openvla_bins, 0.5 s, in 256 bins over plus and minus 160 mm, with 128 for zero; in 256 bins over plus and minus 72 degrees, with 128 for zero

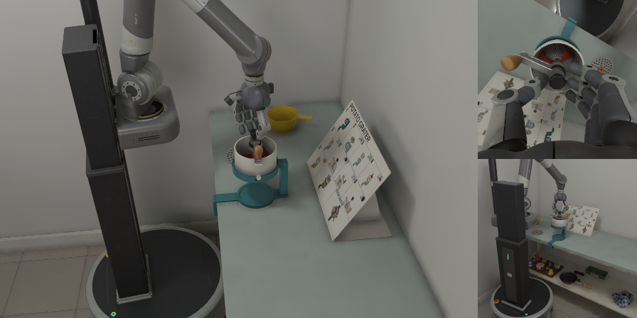R 52 -93 1689, 3 80 60, -46 -52 72, 38, tips 0 -32 176, 30 29 178, 0 30 178, -30 29 178. Base. Camera 1212, -3 -80 -60

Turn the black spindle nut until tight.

129 129 127 128 129 129 48 128 132 129 128 124 128 128 124 128 128 125 128 128 128 128
